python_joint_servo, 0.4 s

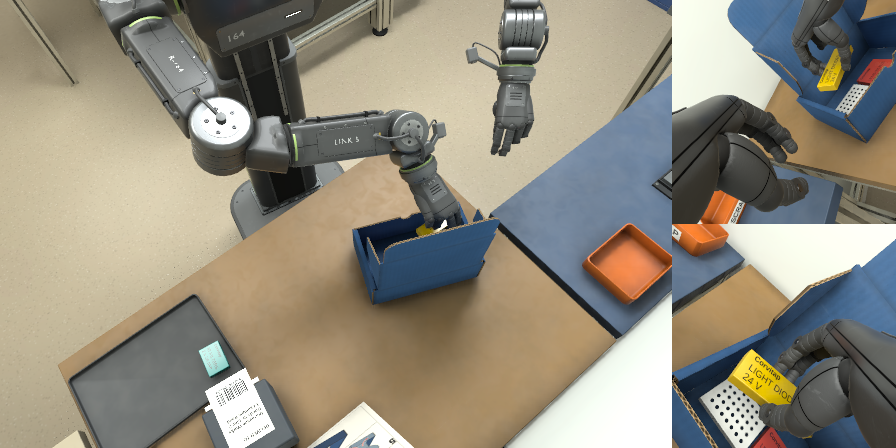R joints 79 -2 -100 76 39 -68 85, 560 132 112, 8 2 -100, 99 14 8, 25, tips 13 21 104, 19 58 105, 5 58 105, -8 36 47, -18 35 43. L joints 63 82 -78 116 77 -31 4, 488 298 160, 14 -9 -99, -83 53 -17, 22, tips 13 -22 104, 20 -57 105, 6 -57 106, -8 -34 55, -18 -33 50. Torso joints 801. Base. Camera 891 -197 938, -45 17 -88, 45 89 -6
right.servo_j([1.376, -0.032, -1.749, 1.320, 0.676, -1.193, 1.476])
right.gripper.move(0.025)
right.move_thumb(0.013, 0.021, 0.104)
right.move_index(0.019, 0.058, 0.105)
right.move_middle(0.005, 0.058, 0.105)
right.move_ring(-0.008, 0.036, 0.047)
right.move_little(-0.018, 0.035, 0.043)
left.servo_j([1.099, 1.435, -1.366, 2.022, 1.345, -0.546, 0.067])
left.gripper.move(0.022)
left.move_thumb(0.013, -0.022, 0.104)
left.move_index(0.020, -0.057, 0.105)
left.move_middle(0.006, -0.057, 0.106)
left.move_ring(-0.008, -0.034, 0.055)
left.move_little(-0.018, -0.033, 0.050)
torso.move(0.801)
base.move(0.000, 0.000, 0.000)

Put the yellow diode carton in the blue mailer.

right.servo_j([1.279, -0.103, -1.702, 1.136, 0.662, -1.209, 1.463])
right.gripper.move(0.010)
right.move_thumb(0.013, 0.042, 0.098)
right.move_index(0.019, 0.047, 0.102)
right.move_middle(0.004, 0.047, 0.102)
right.move_little(-0.018, 0.034, 0.043)
left.servo_j([1.099, 1.434, -1.366, 2.020, 1.349, -0.545, 0.062])
left.move_thumb(0.013, -0.022, 0.105)
